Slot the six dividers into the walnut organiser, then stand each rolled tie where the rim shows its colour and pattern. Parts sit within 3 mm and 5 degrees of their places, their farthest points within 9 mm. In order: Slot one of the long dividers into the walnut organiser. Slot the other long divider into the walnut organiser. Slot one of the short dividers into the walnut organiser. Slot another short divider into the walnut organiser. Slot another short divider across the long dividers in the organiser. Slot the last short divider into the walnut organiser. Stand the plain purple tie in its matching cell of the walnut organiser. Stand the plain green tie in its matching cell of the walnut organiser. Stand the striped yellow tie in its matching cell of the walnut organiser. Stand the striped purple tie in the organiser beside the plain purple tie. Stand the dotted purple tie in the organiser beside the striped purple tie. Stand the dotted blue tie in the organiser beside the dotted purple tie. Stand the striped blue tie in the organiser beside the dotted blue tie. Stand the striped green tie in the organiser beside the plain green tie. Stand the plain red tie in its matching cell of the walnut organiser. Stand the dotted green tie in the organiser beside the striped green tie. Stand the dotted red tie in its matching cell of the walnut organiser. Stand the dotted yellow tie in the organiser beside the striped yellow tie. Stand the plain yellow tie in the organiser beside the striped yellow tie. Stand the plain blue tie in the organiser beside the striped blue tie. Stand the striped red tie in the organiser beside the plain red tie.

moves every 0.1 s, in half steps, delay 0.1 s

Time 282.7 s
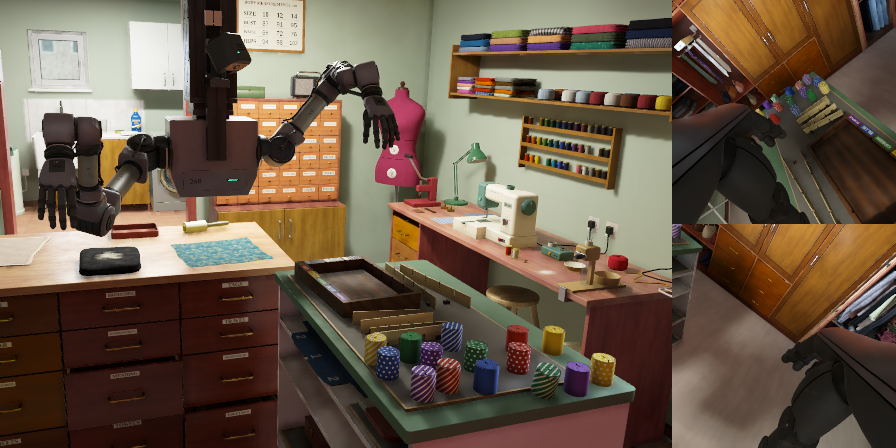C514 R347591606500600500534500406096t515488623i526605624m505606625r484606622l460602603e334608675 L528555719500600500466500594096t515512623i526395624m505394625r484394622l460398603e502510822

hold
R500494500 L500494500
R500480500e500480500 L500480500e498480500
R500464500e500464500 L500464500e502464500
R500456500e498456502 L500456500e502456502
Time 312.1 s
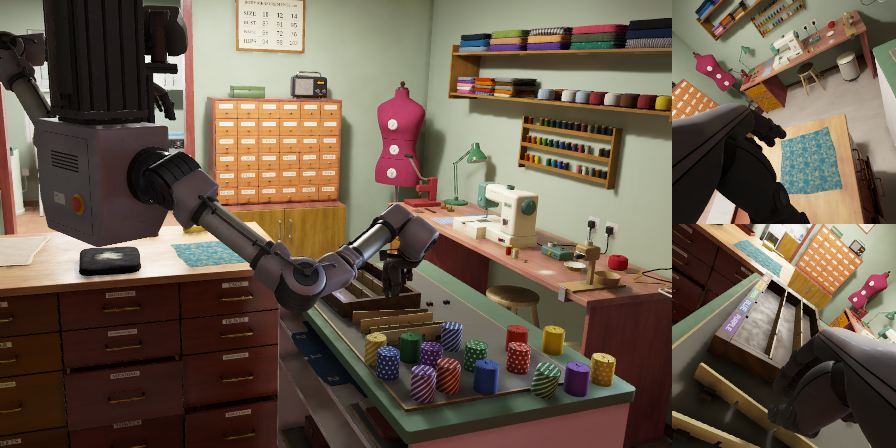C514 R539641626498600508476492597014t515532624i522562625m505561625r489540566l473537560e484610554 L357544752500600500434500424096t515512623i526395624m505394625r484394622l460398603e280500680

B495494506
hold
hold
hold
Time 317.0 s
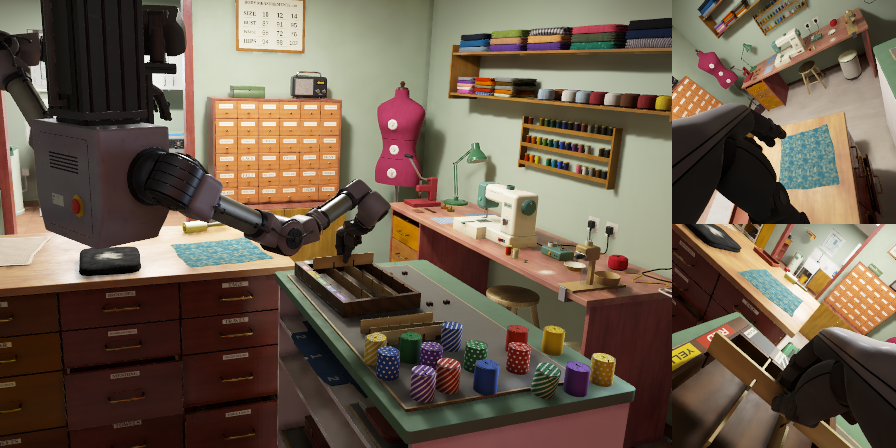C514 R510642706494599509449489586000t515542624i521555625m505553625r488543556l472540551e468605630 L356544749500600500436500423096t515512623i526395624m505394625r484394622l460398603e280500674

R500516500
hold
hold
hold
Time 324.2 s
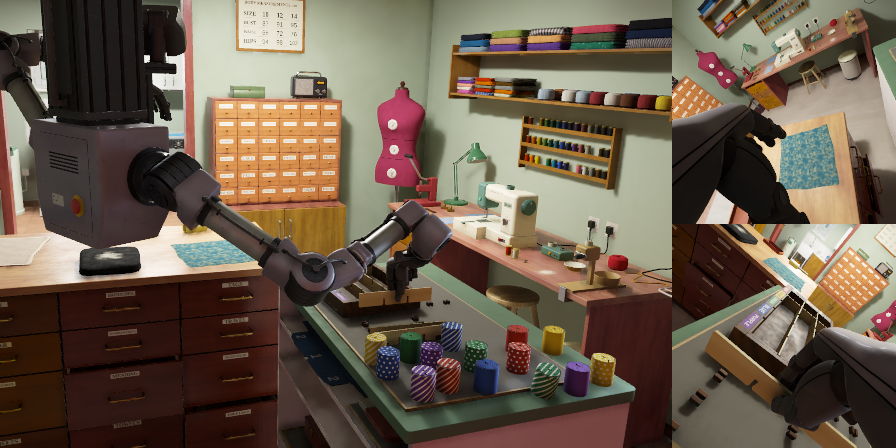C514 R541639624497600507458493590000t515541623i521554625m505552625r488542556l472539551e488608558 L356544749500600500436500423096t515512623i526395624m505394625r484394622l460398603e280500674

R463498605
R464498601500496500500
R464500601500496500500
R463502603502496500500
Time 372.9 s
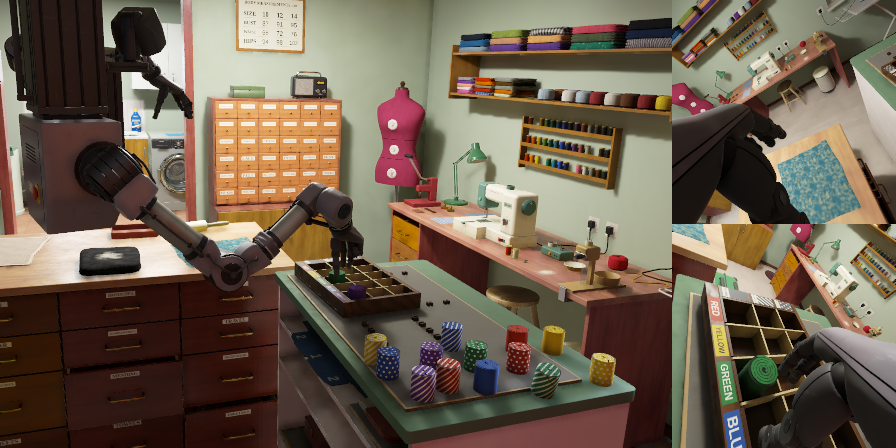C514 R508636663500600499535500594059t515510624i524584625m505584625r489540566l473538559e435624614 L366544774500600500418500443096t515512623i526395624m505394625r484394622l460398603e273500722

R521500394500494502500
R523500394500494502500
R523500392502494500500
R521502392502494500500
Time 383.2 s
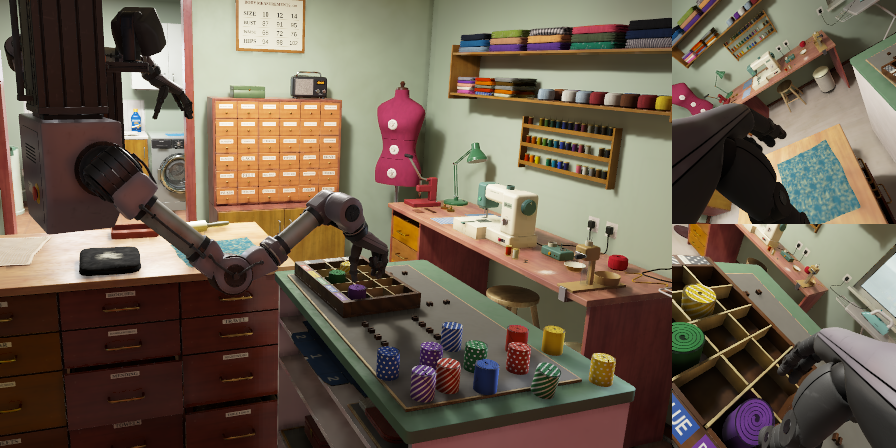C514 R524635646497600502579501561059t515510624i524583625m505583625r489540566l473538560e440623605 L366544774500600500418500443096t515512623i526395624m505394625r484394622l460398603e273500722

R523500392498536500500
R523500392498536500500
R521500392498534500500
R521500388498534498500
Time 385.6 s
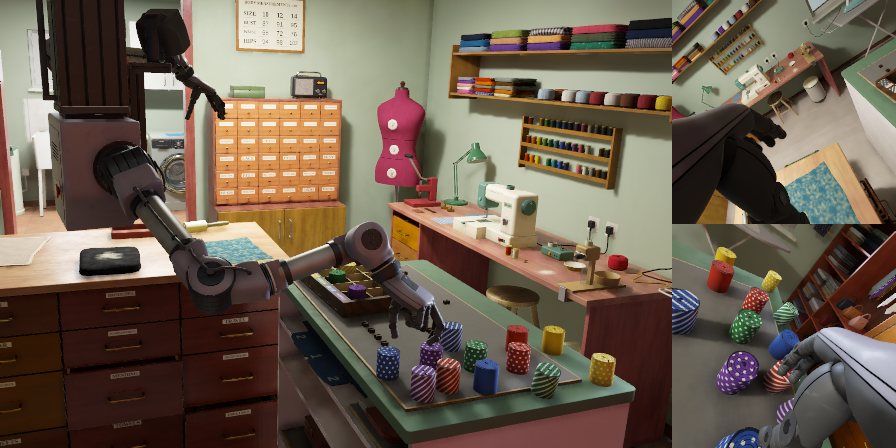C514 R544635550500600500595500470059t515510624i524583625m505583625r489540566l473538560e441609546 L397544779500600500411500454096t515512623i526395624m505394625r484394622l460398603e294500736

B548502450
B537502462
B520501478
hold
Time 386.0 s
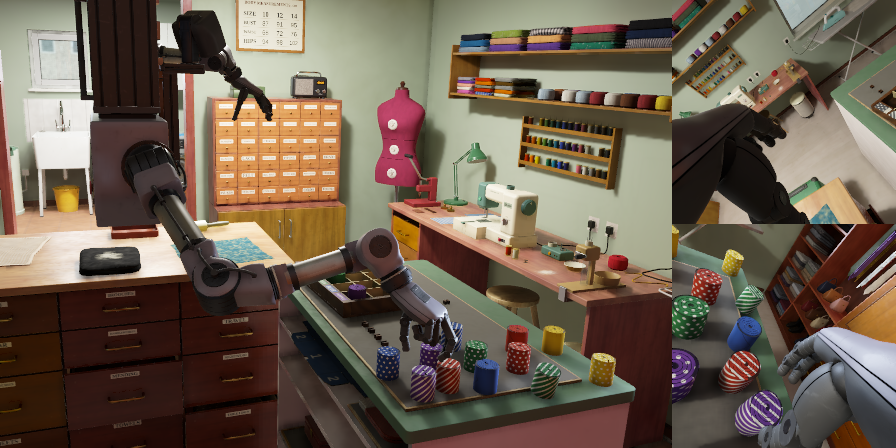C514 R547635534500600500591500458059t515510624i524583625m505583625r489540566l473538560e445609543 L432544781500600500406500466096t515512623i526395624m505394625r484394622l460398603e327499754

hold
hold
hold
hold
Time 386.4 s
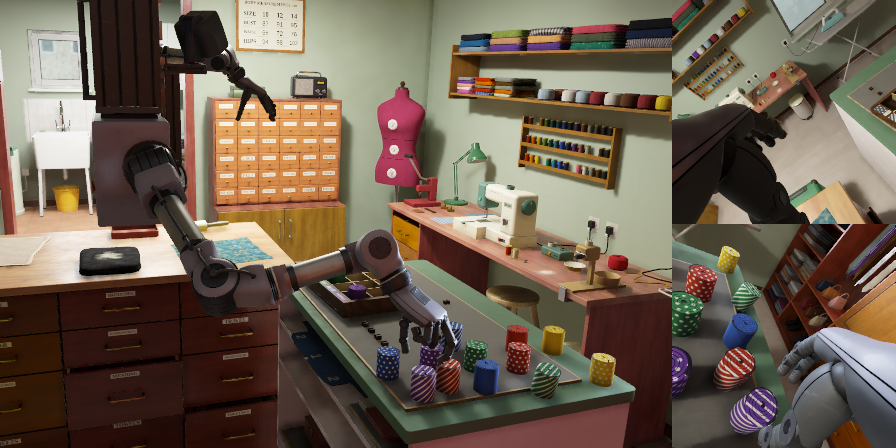C514 R547635534500600500590500457059t515510624i524583625m505583625r489540566l473538560e445609543 L433544781500600500406500466096t515512623i526395624m505394625r484394622l460398603e330500755

hold
R502522502
R504546504500498500500t500502500i500498500m500498500
R502560504t500505500i499495500m500495500
R502554500t500505500
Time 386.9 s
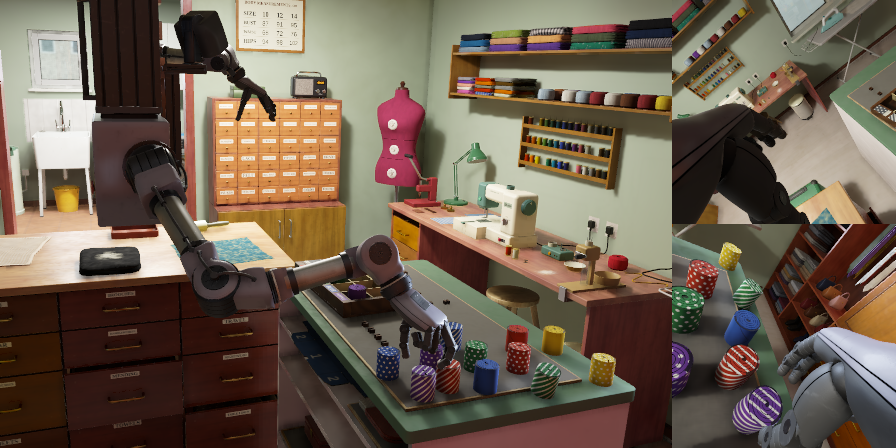C514 R547638534500600500590500457059t515510624i524583625m505583625r489540566l473538560e444611545 L433544781500600500406500466096t515512623i526395624m505394625r484394622l460398603e330500755

R502534500500500500500t500505500i500495500m500495500
R500516502t500504500i500495500m500495500
Rt500504500i500495500m500495500
Rt500504500i500495500m500495500
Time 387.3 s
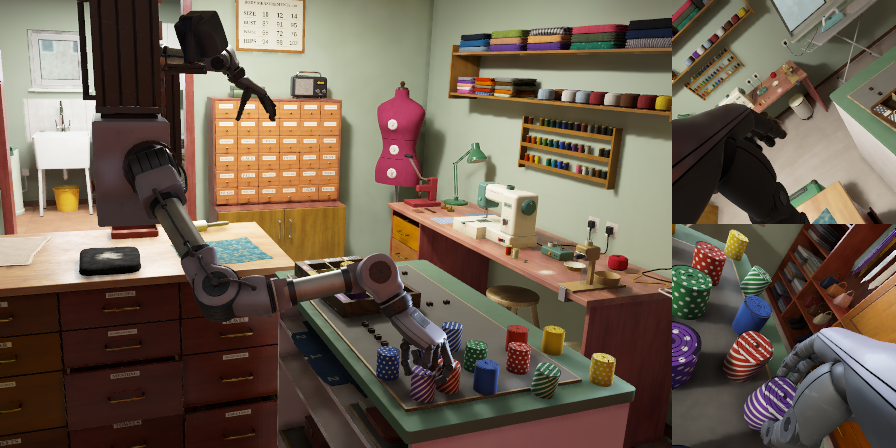C514 R547647534500600500591500458046t515516624i523577625m505577625r489540566l473538560e444614547 L433544781500600500406500466096t515512623i526395624m505394625r484394622l460398603e330500755

Rt500499500i500501500m500495500
Rt500503500i500499500m500499500
R500496500t501509499i500497500m500498499r500501498l500500498
R500474500t501516497i499493499m500496498r500500497
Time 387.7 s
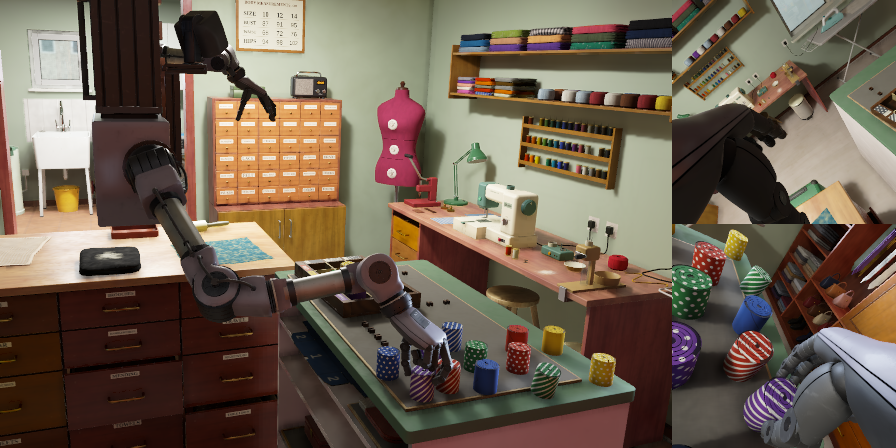C514 R547647534500600500591500458043t515516624i523575625m505573626r489540566l473538560e444614547 L433544781500600500406500466096t515512623i526395624m505394625r484394622l460398603e330500755

R500448502500498500500m500494498l500500497
R499422516500488500500t501514498i499491499m500492498r500500497
R497414536500476500500m500491498r500500497l500500498
R493432563500468500500m500492498l500500498
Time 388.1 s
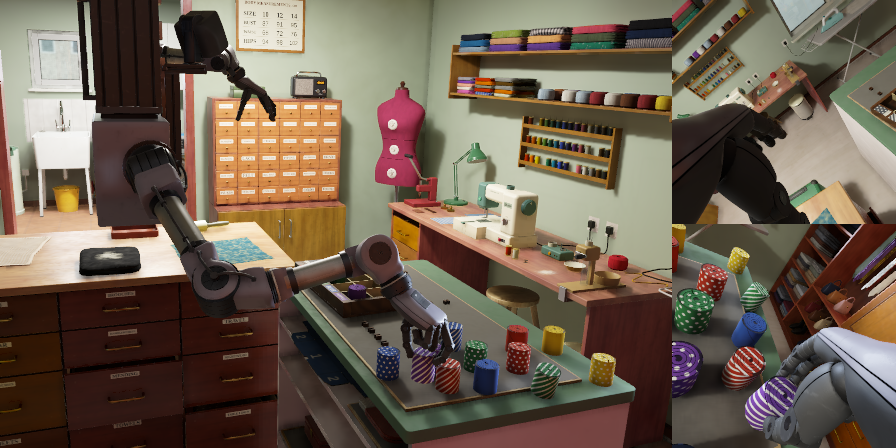C514 R547638536500600500592500461039t515520624i523574625m505573625r489540562l473538557e445610544 L433544781500600500406500466096t515512623i526395624m505394625r484394622l460398603e330500755

R489460587500464500500r500500497l500500498
R486486601502464502500
R488496601502462502500t501514497r500501497l500501498
R488498597502462500500
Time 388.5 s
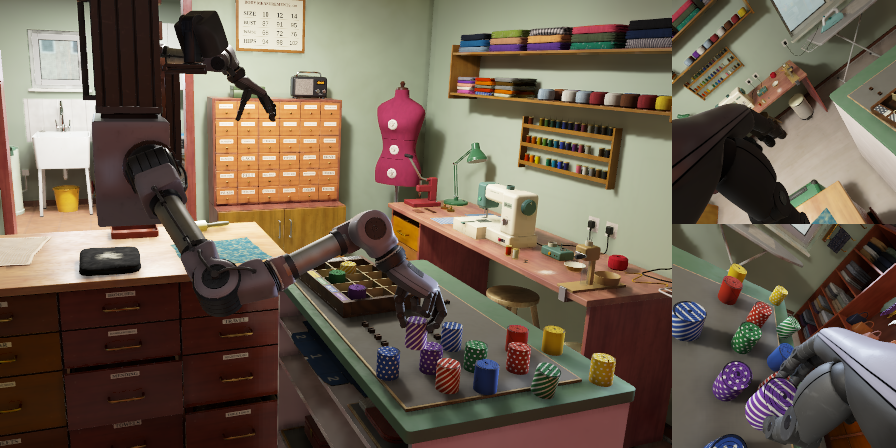C514 R545628555500600500599500487037t515520624i523572626m505572625r489540558l473538554e445609544 L433544781500600500406500466096t515512623i526395624m505394625r484394622l460398603e330500755

R490498595500462500500
R490500593500464500500r500501499l500501498
R490500591502464500500
R487500589502462502500
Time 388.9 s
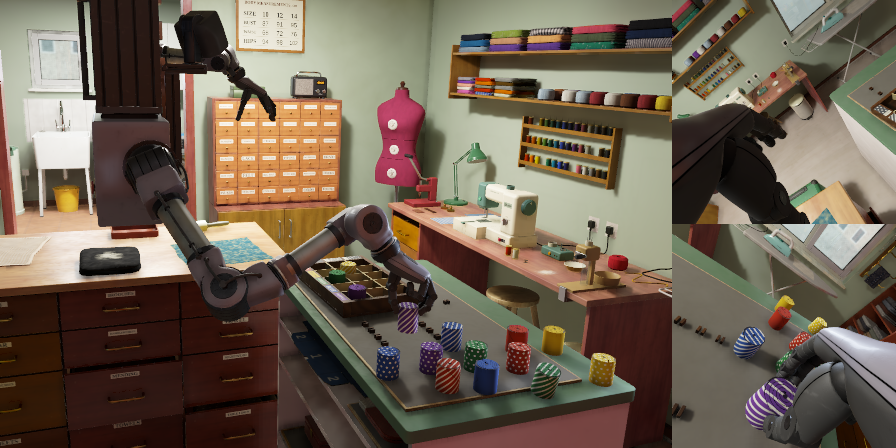C514 R543628572500600499599500511036t515520624i523572626m505572625r488541557l473539553e447616552 L433544781500600500406500466096t515512623i526395624m505394625r484394622l460398603e330500755

R489498589500462502500t501512498r500501499l500501499
R491498589500464500500
R490500591500462500500
R489500589500462500500
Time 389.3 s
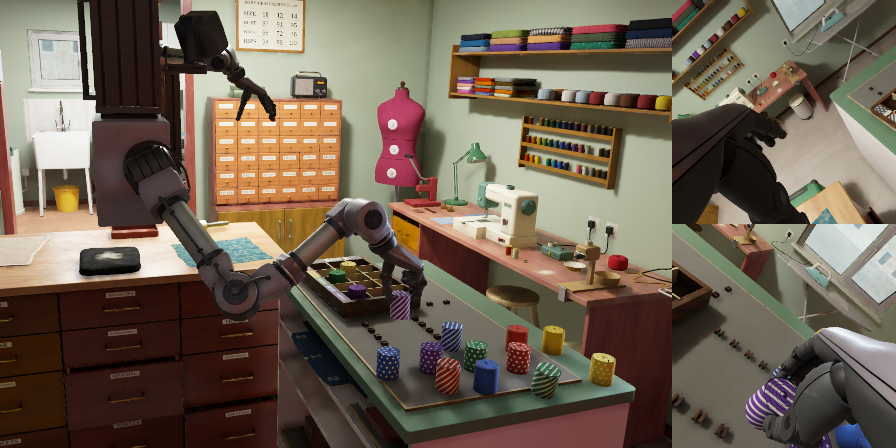C514 R540628593500600500592500540036t515520624i523572626m505572625r488542556l472540551e451621564 L433544781500600500406500466096t515512623i526395624m505394625r484394622l460398603e330500755

R489500589502462500500
R489498589502464500500
R490498591500464502500
R490498595500464502500
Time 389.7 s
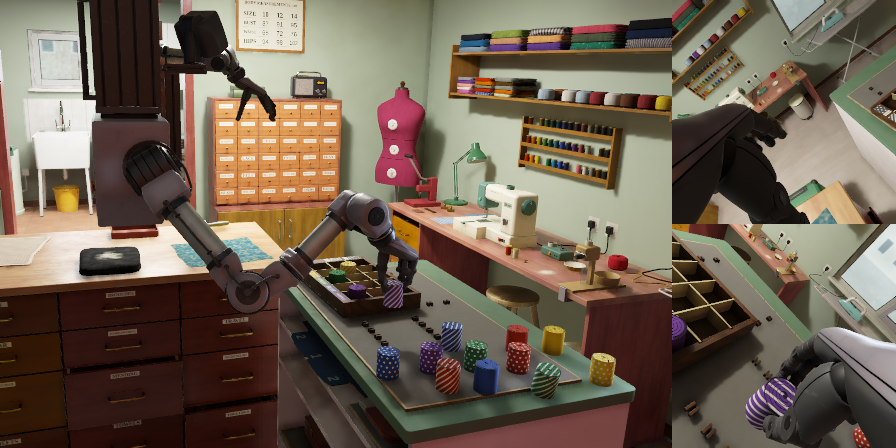C514 R538628609500600500579500561036t515520624i523572626m505572625r488543555l472540551e455625579 L433544781500600500406500466096t515512623i526395624m505394625r484394622l460398603e330500755

R488500595500464500500
R486500598500462500500
R488500601500462500500
R489500605502464500500
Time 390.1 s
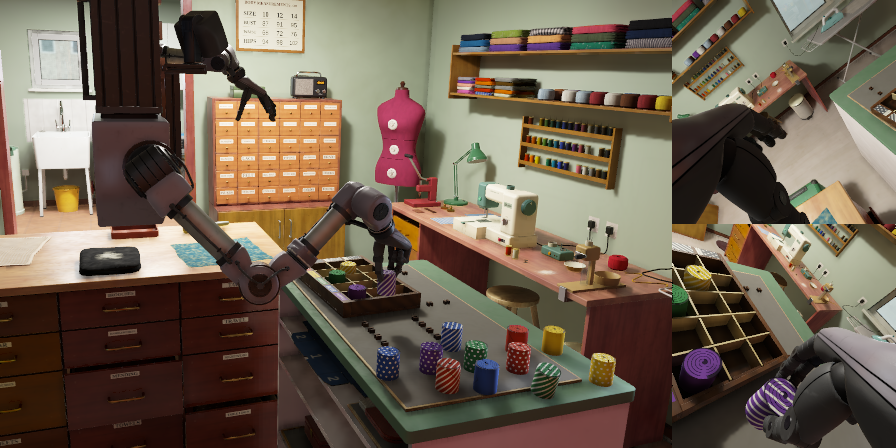C514 R535628629500600500560500580036t515520624i523572626m505572625r488543555l472540551e458625598 L433544781500600500406500466096t515512623i526395624m505394625r484394622l460398603e330500755

R486504601502468500500
R489512583500476500500
R493518559500484500500
R497514530500492500500
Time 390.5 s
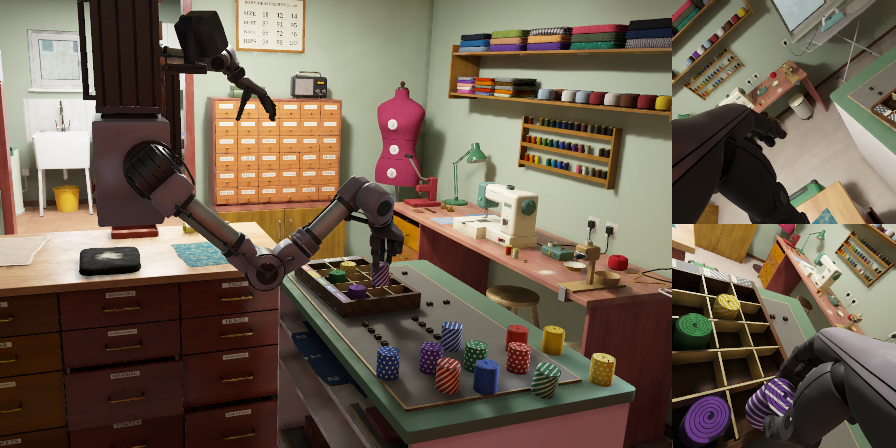C514 R533629650500600500540500592036t515520624i523572626m505572625r488543555l472540551e459622616 L433544781500600500406500466096t515512623i526395624m505394625r484394622l460398603e330500755

hold
hold
hold
R500518498500500502500
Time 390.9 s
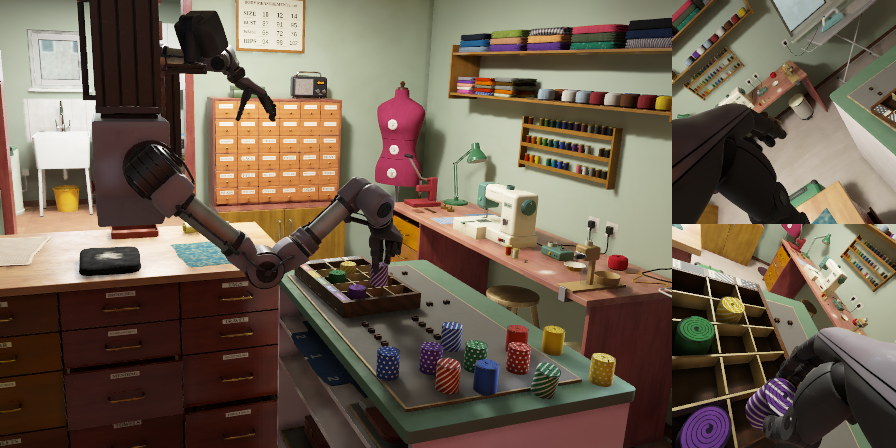C514 R532631654500600500537500593036t515520624i523572626m505572625r488543555l472540551e458622619 L433544781500600500406500466096t515512623i526395624m505394625r484394622l460398603e330500755

R502538500
R502556500502500504500
R502560500502500504500
R500550498
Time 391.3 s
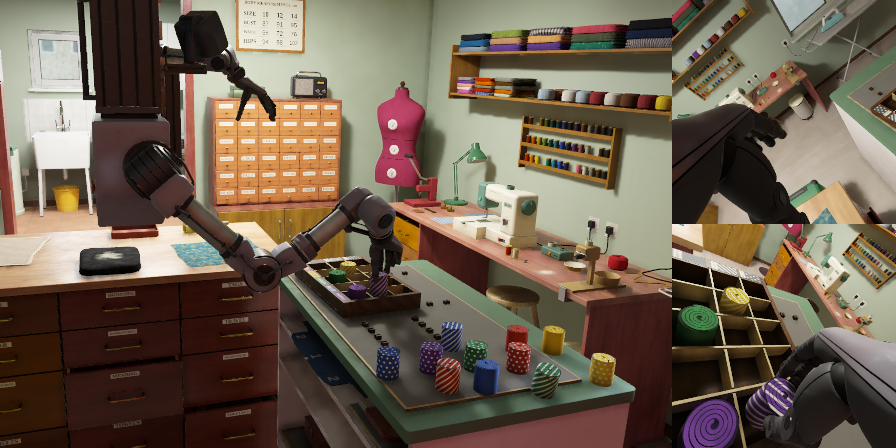C514 R533639654498600501537500593036t515520624i523572626m505572625r488543555l472540551e456624618 L433544781500600500406500466096t515512623i526395624m505394625r484394622l460398603e330500755

R500530500500500502500t500509499i500495499m500496499
R500516500t500503500i500498500m500499500
R500506500t500499500i500501500m500501500
R500500500
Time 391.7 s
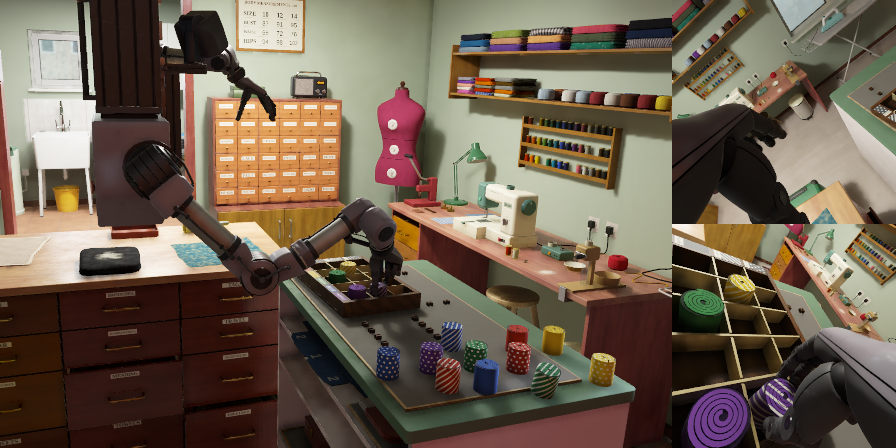C514 R533645654496600501537500593038t515519624i523572626m505572625r488543555l472540551e455626617 L433544781500600500406500466096t515512623i526395624m505394625r484394622l460398603e330500755

R500498500i500501500m500501500
Rt501500500i500501500m500501500
R500496500t500498500i500503500m500503500
Rt500494500i501508500m500508500r500499503l500499502
Rt500491500i501510500m500509500r500498506l500499504
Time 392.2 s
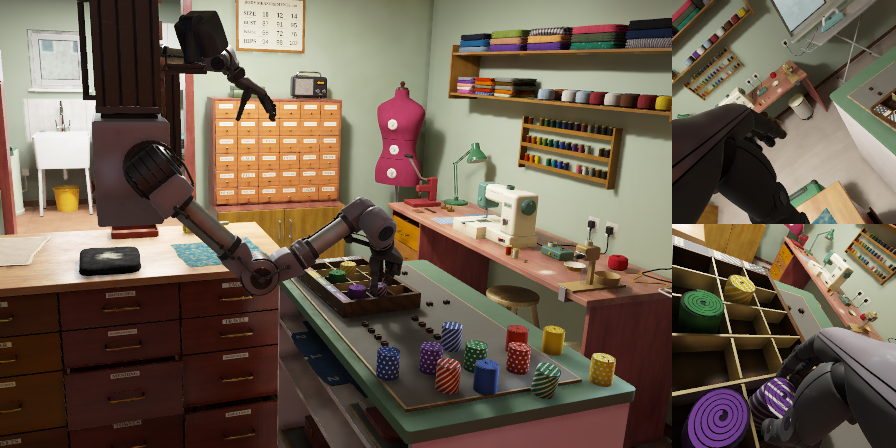C514 R533645654496600501537501593044t515516624i523576626m505575625r488543556l472540551e455626617 L433544781500600500406500466096t515512623i526395624m505394625r484394622l460398603e330500755

Rt500494500i501507500r500498508l500499504
Rl500499505
R500496500r500500504l500499504
R500476498500502500500r500500503l500499504
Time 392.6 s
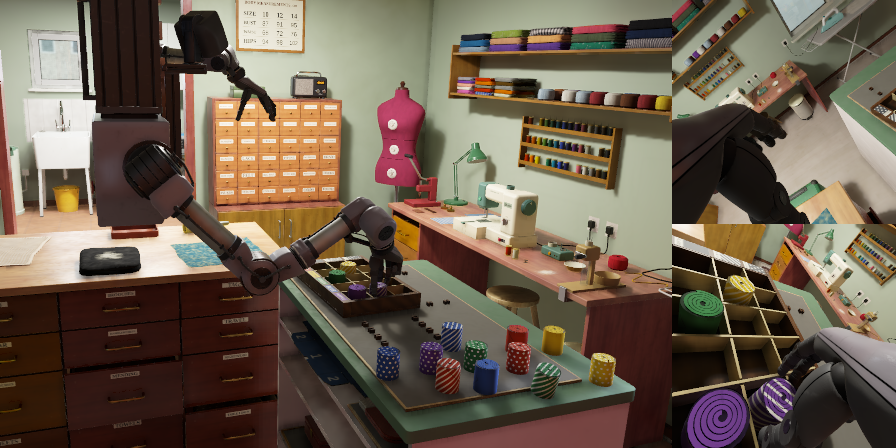C514 R533644654496600501537500593059t515510624i524584626m505583625r489540563l473539555e455625617 L433544781500600500406500466096t515512623i526395624m505394625r484394622l460398603e330500755

R503456488500504500500l500499502
R512456457500508498500t500501500
R520468424500512498500
R522486404500516500500
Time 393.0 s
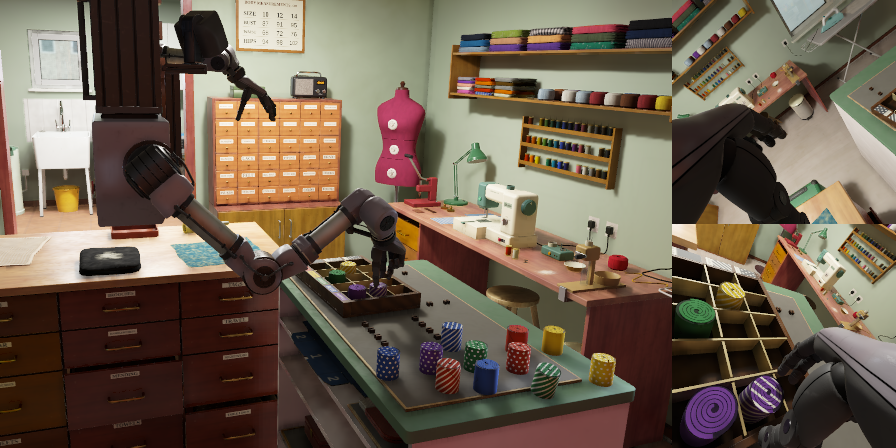C514 R534637648498600501541500591059t515510624i524584626m505583625r489540566l473538559e457624614 L433544781500600500406500466096t515512623i526395624m505394625r484394622l460398603e330500755

R526496398500518500500
R526500398498518500500
R526500398498520500500
R524500400500520498500
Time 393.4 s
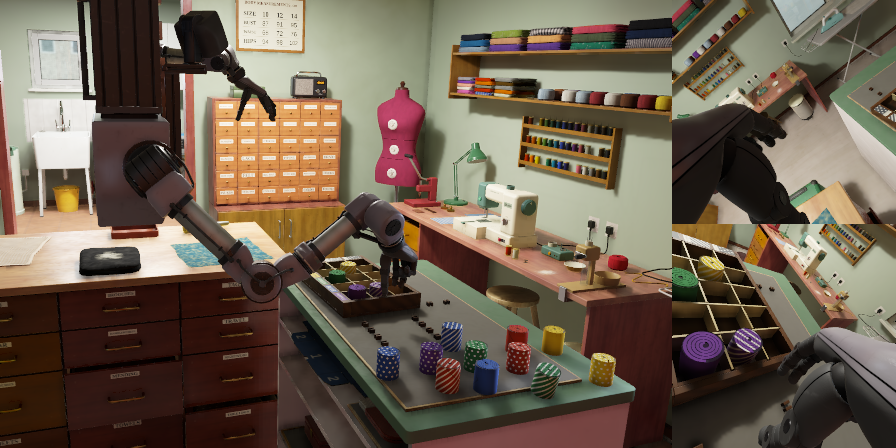C514 R540636627498600501552501586059t515510624i524584626m505583625r489540566l473538559e459624597 L433544781500600500406500466096t515512623i526395624m505394625r484394622l460398603e330500755

R525502396500520498500
R525502396500520498500
R526500400500520498500
R526500398500520498500
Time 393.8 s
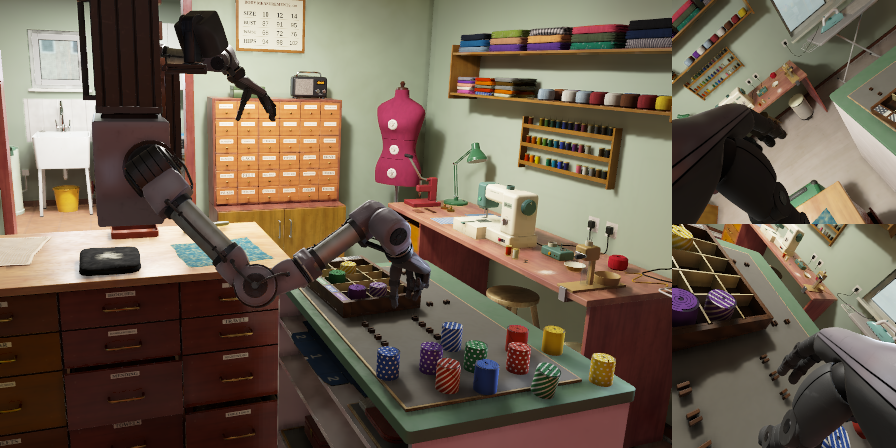C514 R545636605499600501564500577058t515510624i524584626m505583625r489540566l473538559e459621579 L433544781500600500406500466096t515512623i526395624m505394625r484394622l460398603e330500755

R525500396498520498500
R525500396498520498500
R526500398500520500500
R526500398500518500500
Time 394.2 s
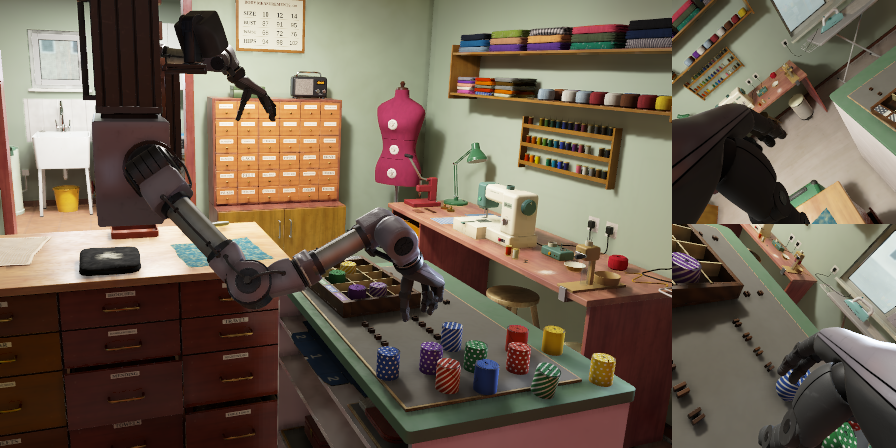C514 R550636584500600500574500567058t515510624i524584626m505583625r489540566l473538559e458615565 L433544781500600500406500466096t515512623i526395624m505394625r484394622l460398603e330500755

R524502402498516498500
R520508422498514498500
R513514443498510498500
R507512469
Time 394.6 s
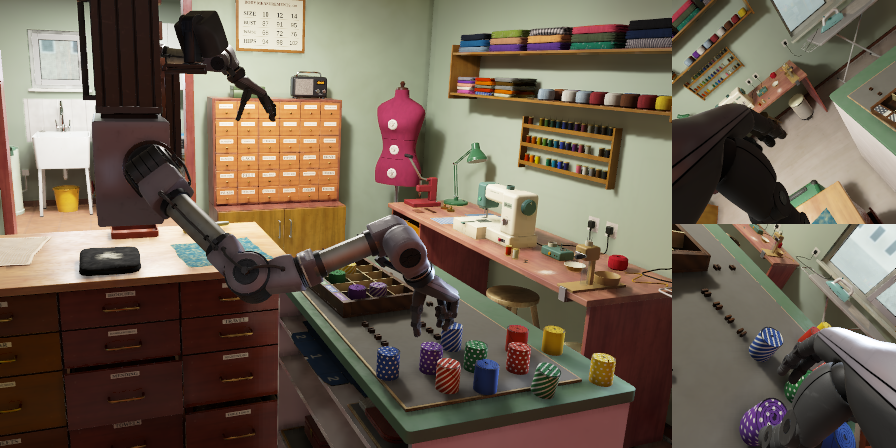C514 R554636567500600500581500559058t515510624i524584626m505583625r489540566l473538559e459608558 L433544781500600500406500466096t515512623i526395624m505394625r484394622l460398603e330500755

R503506490500502500500
hold
R500500500
R498502500
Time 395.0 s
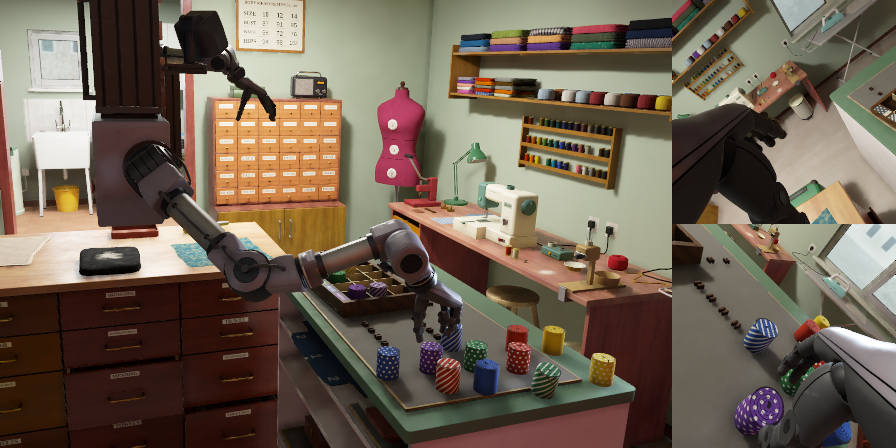C514 R556638563500600500582500557058t515510624i524584626m505583625r489540566l473538559e459607558 L433544781500600500406500466096t515512623i526395624m505394625r484394622l460398603e330500755

R500516500
R500534502498500498500t500502500i500499500m500498500
R500544502t500505500i500496500m500495500
R500542502
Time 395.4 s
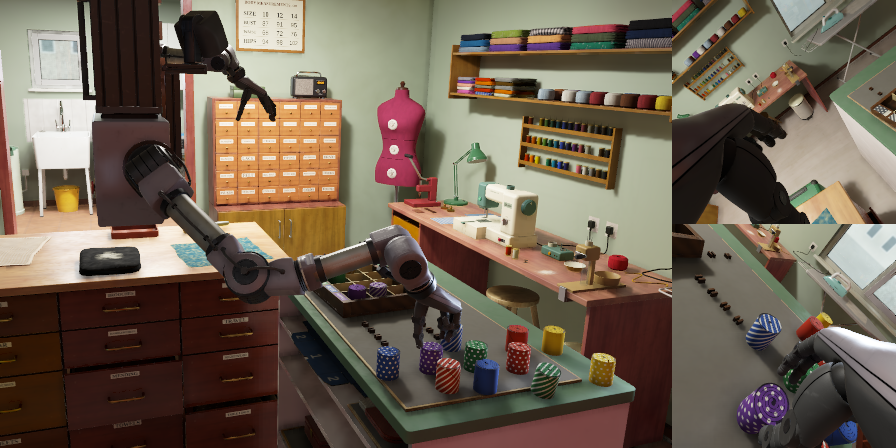C514 R556642563501600499582500557057t515511624i524584626m505582625r489540566l473538559e459609558 L433544781500600500406500466096t515512623i526395624m505394625r484394622l460398603e330500755

R500526500t500505500i500496500m500495500
R500512500t500504500i500495500m500495500
Rt500504500i500495500m500495500
Rt500504500i499494500m500495500
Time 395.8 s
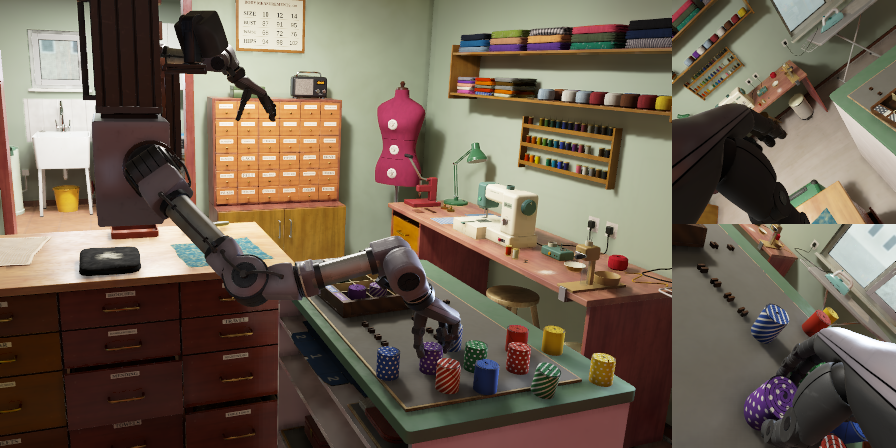C514 R556647563501600499582500557045t515516624i523578626m505576625r489540566l473538559e458611559 L433544781500600500406500466096t515512623i526395624m505394625r484394622l460398603e330500755

Rt500499500i499494500m500499500
Rt500501500i500498500
R500496500t501507499i500498499m500497499r500500499
R500474500t501514498i500496499m500495499r500500497l500500498
R500448502t501516497i500493498m500493498
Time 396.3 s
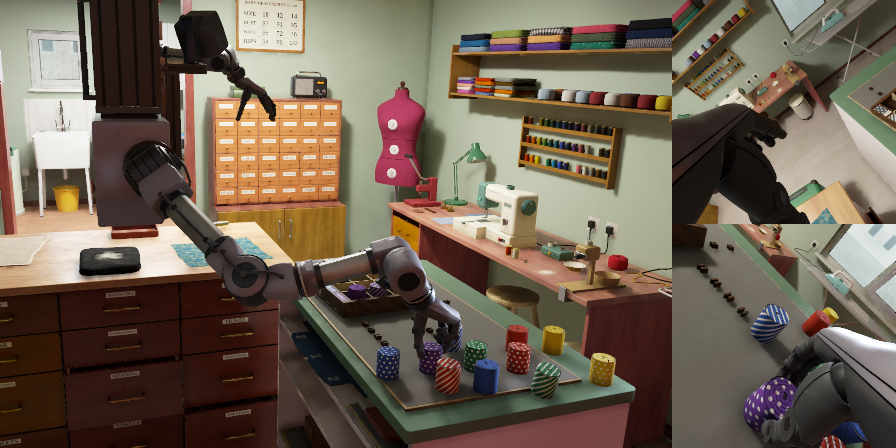C514 R556647563501600499582500557043t515516625i523574626m505574625r489540566l473538559e458611559 L433544781500600500406500466096t515512623i526395624m505394625r484394622l460398603e330500755

R499424514500496500500r500500497l500500497
R497416534500490502500t501514498i499491499m500492498r500500497
R497430562500486502500m500492498l500500498
R495456587502484500500r500500497l500500498
